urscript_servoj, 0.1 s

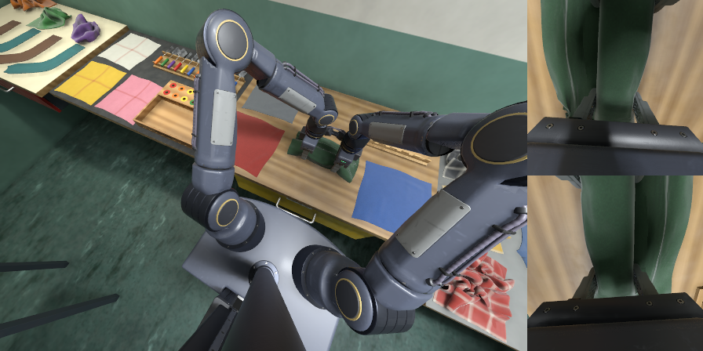R joints -25 45 -6 100 -21 44 -56, 452 -55 837, 0 0 -100, 100 6 0, 54. L joints -1 46 25 102 -48 54 -30, 446 70 837, 0 0 -100, -100 -6 0, 55. Torso joints 473. Base. Head 30 66. Camera 25 30 1463, 35 20 -92, 50 -87 0
servoj([-0.4382, 0.7836, -0.0970, 1.7494, -0.3734, 0.7697, -0.9799]) # right
rq_move(130) # right
servoj([-0.0168, 0.8055, 0.4424, 1.7859, -0.8365, 0.9403, -0.5314]) # left
rq_move(128) # left
set_torso([0.473])
set_base([0.000, 0.000, 0.0000])
set_head([0.5187, 1.1540])

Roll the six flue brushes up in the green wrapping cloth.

servoj([-0.4484, 0.7731, -0.0984, 1.7738, -0.3753, 0.7599, -0.9672]) # right
rq_move(46) # right
servoj([-0.0200, 0.7942, 0.4431, 1.8081, -0.8357, 0.9329, -0.5190]) # left
rq_move(42) # left
set_base([0.000, 0.000, 0.0001])
